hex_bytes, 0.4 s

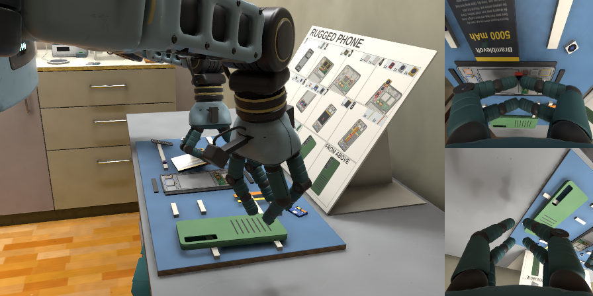R 68 269 489, 14 98 14, -70 0 72, 12, tips 18 -14 131, 19 14 131, -19 14 131, -19 -14 131. L -15 347 785, 5 97 -25, 97 1 24, 1, tips 19 8 110, 19 -9 110, -19 -6 108, -19 6 108. Base. Camera 384, 1 36 93, 100 -2 0

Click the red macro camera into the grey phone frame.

8027FC801800800800E5A8008008008008008008008008008008008007CC830822800800800FFF800800800800800800800800800800800800800800800
